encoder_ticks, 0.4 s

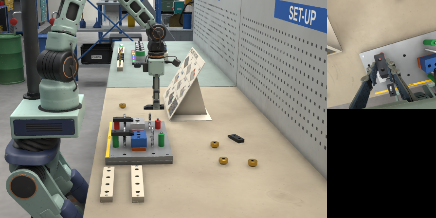R joints -57 19 -36 123 17 42 13, 379 169 137, 1 0 -100, -3 -100 0, 27. Torso joints 349. Base. Camera 254 -1526 630, 9 95 -29, 100 -9 1
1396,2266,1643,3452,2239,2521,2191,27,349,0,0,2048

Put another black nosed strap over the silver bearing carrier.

1397,2270,1652,3476,2248,2500,2192,16,349,0,0,2048
